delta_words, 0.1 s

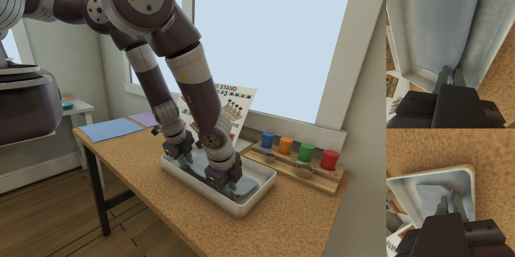R 109 364 443, 26 93 26, -65 37 -66, 18. L -18 362 582, 26 92 28, -65 38 -66, 18. Base. Camera 393, 1 37 93, 100 -2 0

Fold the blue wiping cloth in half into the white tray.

R left 1 up 6 near 1 L left 1 up 6 near 1 tipaway 0 B500500500
